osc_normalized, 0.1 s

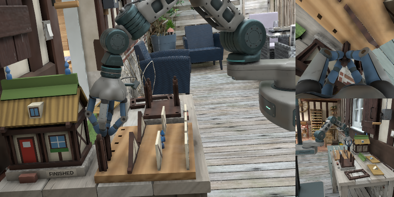R 667 142 123, 22 6 -97, 4 100 7, 15, tips 0 -16 158, 18 0 157, 0 17 157, -17 0 158. Base. Camera 459 1105 460, 7 -96 -25, -99 -5 -10

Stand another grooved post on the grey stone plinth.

[-0.001, -0.001, 0.043, 0.000, 0.000, 0.000, 0.99, 0.000, 0.000, 0.000, -0.007, 0.000, -0.004, 0.000, -0.006, -0.004, 0.005, 0.000, -0.006, 0.000, 0.000, 0.000]
